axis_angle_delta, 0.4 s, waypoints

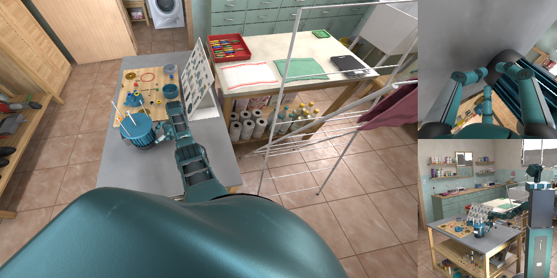R 324 514 28, -43 56 -70, -42 56 71, 35, tips 0 -8 152, 23 14 154, -36 21 153. Base. Head 34 57. Camera 88 37 737, 45 31 -84, 56 -83 0

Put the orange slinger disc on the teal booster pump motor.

position: 1.4 -3.0 1.5; rotation: 0.60 -0.77 -0.21 2.3; gripper: 3.0; thumb: 0.0 0.0 0.0; index: 0.4 0.2 -0.3; middle: 1.2 -0.7 -0.1
base: 0.0 0.0 0.0
